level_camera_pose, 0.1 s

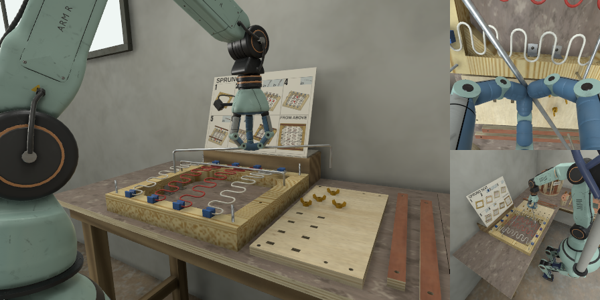R 61 129 687, 0 100 -1, 87 0 50, 0, tips 0 -7 132, 10 6 132, -5 2 132. Base. Camera 283, -1 18 98, 100 4 0
R515532422500600499587500550000t500500500i500500500m500500500 B500500500

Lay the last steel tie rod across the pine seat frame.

R506532426500600499593500536011t500515487i478487479m521489478
